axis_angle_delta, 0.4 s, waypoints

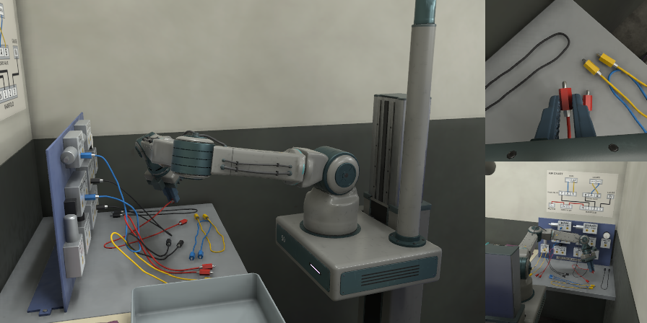R 422 -410 88, -34 -33 -88, -71 71 1, 14. Base. Camera 648 1034 555, -30 -92 -23, -95 31 -1

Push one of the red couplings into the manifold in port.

position: -0.6 4.0 3.5; rotation: 0.02 0.09 1.00 33.2; gripper: 0.0
base: 0.0 0.0 0.0
